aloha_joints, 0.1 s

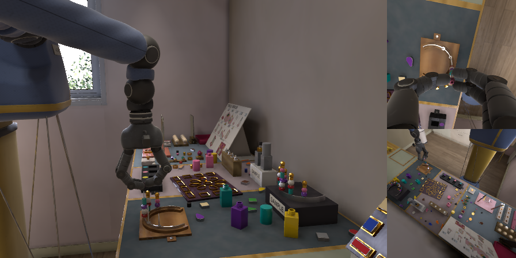R joints 104 92 -122 123 -75 -11 -61, 441 -600 114, 0 -1 -100, -100 -1 0, 3, tips 0 -14 159, 15 10 159, -15 14 160. Torso joints 806. Camera 384 -1392 393, 24 96 -15, 97 -24 -1
[1.809, 1.610, -2.136, 2.154, -1.302, -0.200, -1.058, 0.02, 0.000, -0.014, 0.159, 0.015, 0.010, 0.159, -0.015, 0.014, 0.160, 0.806]

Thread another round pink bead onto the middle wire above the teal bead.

[1.790, 1.598, -2.147, 2.145, -1.272, -0.211, -1.061, 0.00, 0.000, -0.013, 0.158, 0.015, 0.011, 0.159, -0.015, 0.012, 0.159, 0.806]
